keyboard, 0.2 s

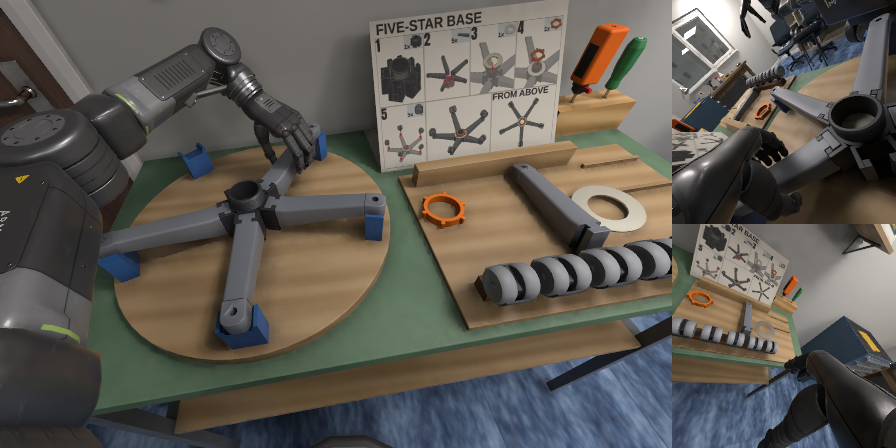R 425 175 12, 0 100 0, 37 0 93, 96, tips 15 -12 123, 21 106 124, 4 106 125, -13 107 122, -28 104 102. L -125 357 493, 9 100 -4, -87 10 48, 52, tips 15 -13 124, 22 -81 125, 4 -80 125, -12 -81 121, -27 -83 109. Base. Head 22 39. Camera 430, -5 75 66, 100 7 0

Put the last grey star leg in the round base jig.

L> r8
